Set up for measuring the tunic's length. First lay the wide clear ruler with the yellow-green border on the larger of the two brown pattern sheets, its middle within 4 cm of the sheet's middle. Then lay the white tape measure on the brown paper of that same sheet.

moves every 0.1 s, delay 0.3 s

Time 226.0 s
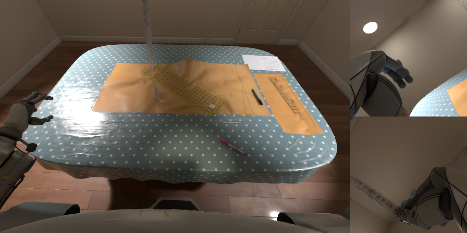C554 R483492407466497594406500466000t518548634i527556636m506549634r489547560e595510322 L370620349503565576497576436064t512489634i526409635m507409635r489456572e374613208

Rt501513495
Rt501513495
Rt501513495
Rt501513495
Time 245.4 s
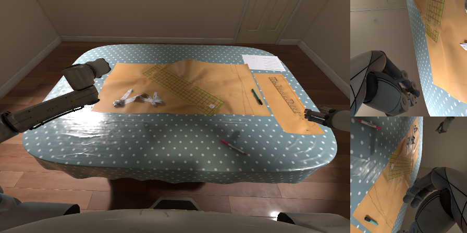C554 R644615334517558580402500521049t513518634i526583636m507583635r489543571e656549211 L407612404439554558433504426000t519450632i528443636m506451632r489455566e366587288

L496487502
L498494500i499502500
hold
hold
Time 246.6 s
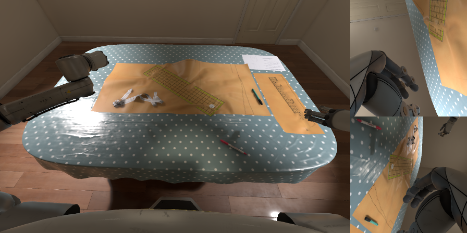C554 R644615334517558580402500521049t513518634i526583636m507583635r489543571e656549211 L408608409443551564426501433030t515473633i529426638m506427636r489456570e365581291

L515532507498512495500
L514532507498512495500t500499501i499500500m501500500
L515531507497512495500
L515531507497512494500t500498501i499501500
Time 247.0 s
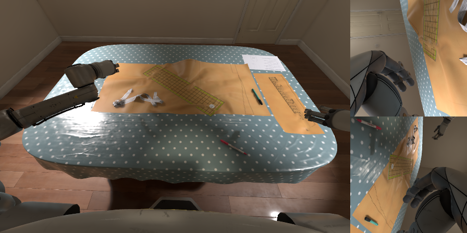C554 R644615334517558580402500521049t513518634i526583636m507583635r489543571e656549211 L416622413458557570416504446051t513483633i526416636m506417635r489456571e368586292

L515531508498511494500t500499500
L514531508498511495500
L514529507497511495500
L512525506497509496500
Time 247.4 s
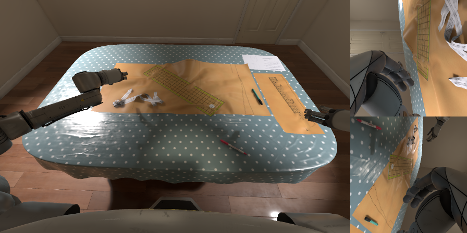C554 R644615334517558580402500521049t513518634i526583636m507583635r489543571e656549211 L423636416475563574408509461049t513482634i526417636m507417635r489456571e371590294

L508518504498507497500
L505511502499504498500
L502504500500502499500
hold
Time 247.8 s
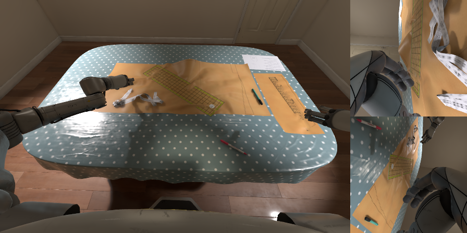C554 R644615334517558580402500521049t513518634i526583636m507583635r489543571e656549211 L430649420489567574404514474049t513482634i525417636m507417635r489456571e376589301

L499499499
hold
L499500499
L499503501
L498508503
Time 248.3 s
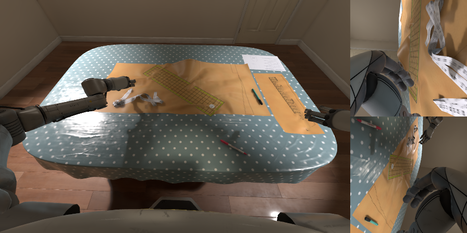C554 R644615334517558580402500521049t513518634i526583636m507583635r489543571e656549211 L431651420492567574404515477049t513482634i525417636m507417635r489456571e378589303

L497515506
L496521508
L496522508
L498519505
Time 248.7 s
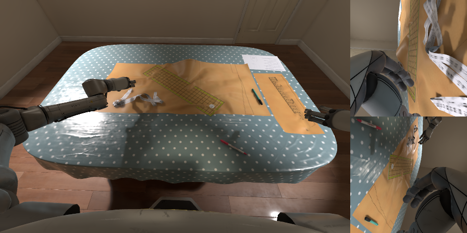C554 R644615334517558580402500521049t513518634i526583636m507583635r489543571e656549211 L430653421492567574404515477049t513482634i525417636m507417635r489456571e379590304

L498515502
L498512499
L499508498
L500504499
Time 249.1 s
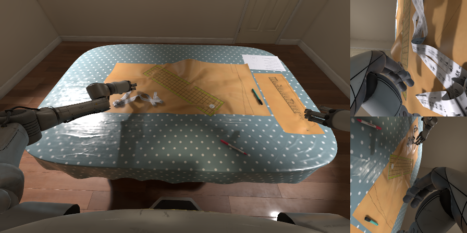C554 R644615334517558580402500521049t513518634i526583636m507583635r489543571e656549211 L429663425493567574404515477049t513482634i525417636m507417635r489456571e385595307

hold
L500500499
Lt500499500i500503500m500502500
Lt501495500i500506500m500505500
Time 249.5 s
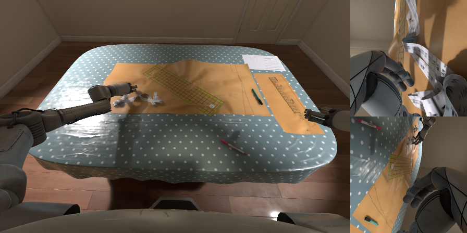C554 R644615334517558580402500521049t513518634i526583636m507583635r489543571e656549211 L429666425492567574404515477049t513482634i525417636m507417635r489456571e387596307

hold
Li500506500m500505500
Lt501496500i500506500m500505500
Li500506499m500505500
L499499499t501497500i500507499m500505500
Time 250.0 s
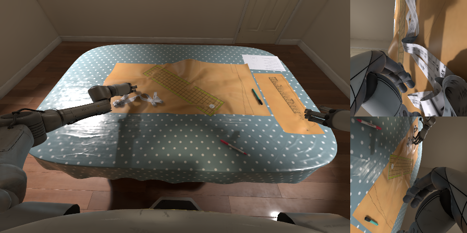C554 R644615334517558580402500521049t513518634i526583636m507583635r489543571e656549211 L429666425492567574404515477040t514478634i525422636m507421635r489456571e387597307

Lt501497500i500506500m500505500
Lt501496500m500505500
Li500504500m500505500
Lt501496500i500506500m500505500
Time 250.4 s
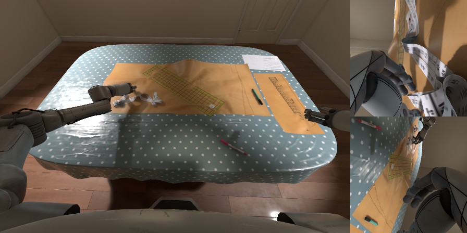C554 R644615334517558580402500521049t513518634i526583636m507583635r489543571e656549211 L429666425492567574404515477029t515474634i525430635m507427635r489456571e387596307

Lt501496500i500506500m500505500
Lt501496500i500506500m500505500
Lt501496500i500507499m500505500
Lt501496500i500507499m500505500
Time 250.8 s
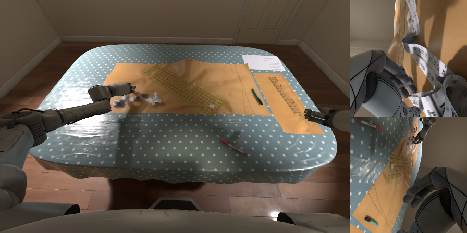C554 R644615334517558580402500521049t513518634i526583636m507583635r489543571e656549211 L429666425492567574404515477021t515471634i525434636m507433635r489456571e387596307

Lt501496500i500507499m500505500
Lt501496501i500506500m500505500
Lt501496500i500507499m500505500
Lt501496500i500507498m500505499
